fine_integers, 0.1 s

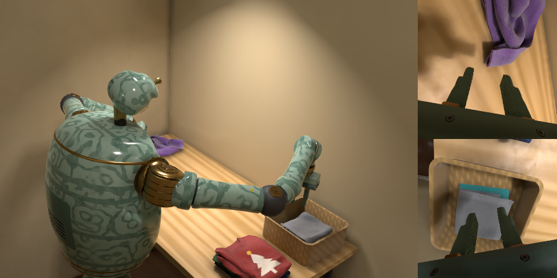R 592 -328 197, 0 0 -100, -38 93 0, 30. L 531 567 78, 57 -13 -81, 60 -61 52, 40. Base. Camera -548 -1109 1041, 60 68 -42, 76 -64 6
59209,-32777,19697,-6039,30818,69,2993,53059,56664,7844,24309,11243,6743,4044,0,0,0

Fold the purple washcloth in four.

59137,-32699,19745,-6036,30824,86,2993,53416,56660,7583,24192,11354,6730,2844,0,4,2
